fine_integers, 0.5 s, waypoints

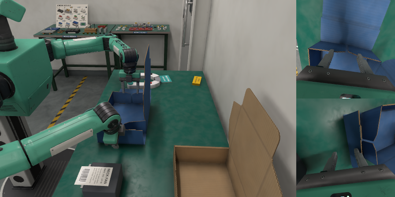R 571 -263 76, 2 43 -90, 3 90 43, 50. L 583 119 87, -2 0 -100, 100 -1 -2, 68. Base. Camera 738 -918 687, -5 85 -53, 100 5 -1
57064,-26260,7617,496,30561,6892,5003,58303,11913,8750,-22266,-21983,199,6792,0,0,0

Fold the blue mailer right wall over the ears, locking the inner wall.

57228,-21180,9167,929,28275,11830,8908,58117,11954,8005,-22254,-21964,240,6990,2,-4,-4
